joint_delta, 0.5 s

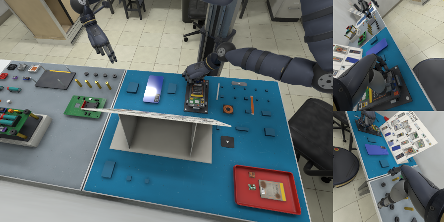R joints -17 53 2 107 85 -69 -69, 353 -332 113, 0 1 -100, 29 96 1, 94, tips 15 -8 124, 24 101 126, 6 102 125, -10 40 66, -21 39 60. L joints 21 47 -102 125 163 49 -125, 174 60 29, -2 -2 -100, -58 82 -1, 10, tips 18 -29 106, 18 -65 108, 6 -44 74, -10 -40 65, -21 -39 59. Torso joints 844. Base. Camera 633 324 649, -34 -36 -87, -65 76 -5

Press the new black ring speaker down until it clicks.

R499500501502500500501501t500499500i500500500r500500500l500500500 L660477339491504469605492t500495500i501507500m500500500r500500501l500500501 B500500500
